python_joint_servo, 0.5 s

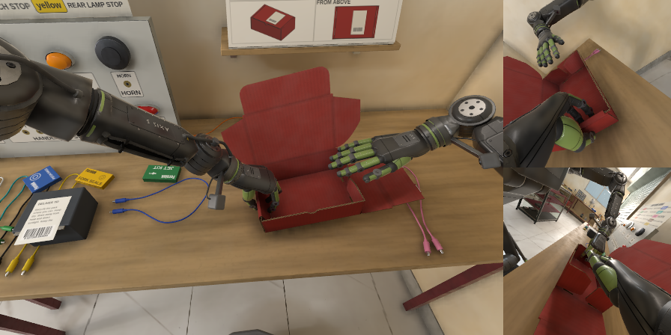R joints 42 65 -34 85 122 -87 -77, 426 -325 112, -1 27 -96, 3 96 27, 28, tips 55 104 74, 26 140 101, 5 154 101, -18 145 98, -40 123 85. L joints 110 7 -140 94 13 14 88, 428 -74 42, -1 -11 -99, -5 99 -11, 17, tips 13 -31 125, 29 -62 125, 0 -63 124, -10 -44 56, -22 -41 51. Torso joints 398. Base. Camera 102 -11 546, 67 -7 -74, -11 -99 0
right.servo_j([0.725, 1.140, -0.598, 1.482, 2.132, -1.522, -1.340])
right.gripper.move(0.028)
right.move_thumb(0.055, 0.104, 0.074)
right.move_index(0.026, 0.140, 0.101)
right.move_middle(0.005, 0.154, 0.101)
right.move_ring(-0.018, 0.145, 0.098)
right.move_little(-0.040, 0.123, 0.085)
left.servo_j([1.916, 0.115, -2.437, 1.645, 0.218, 0.239, 1.541])
left.gripper.move(0.017)
left.move_thumb(0.013, -0.031, 0.125)
left.move_index(0.029, -0.062, 0.125)
left.move_middle(0.000, -0.063, 0.124)
left.move_ring(-0.010, -0.044, 0.056)
left.move_little(-0.022, -0.041, 0.051)
torso.move(0.398)
base.move(0.000, 0.000, 0.000)

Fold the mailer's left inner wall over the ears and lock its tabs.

right.servo_j([0.723, 1.141, -0.597, 1.483, 2.132, -1.521, -1.341])
right.move_index(0.027, 0.143, 0.097)
right.move_ring(-0.018, 0.144, 0.098)
left.servo_j([1.893, 0.163, -2.402, 1.658, 0.212, 0.240, 1.511])
left.gripper.move(0.006)
left.move_thumb(0.015, -0.034, 0.123)
left.move_index(0.023, -0.061, 0.125)
left.move_middle(0.006, -0.061, 0.125)
left.move_ring(-0.010, -0.040, 0.066)
left.move_little(-0.021, -0.039, 0.060)
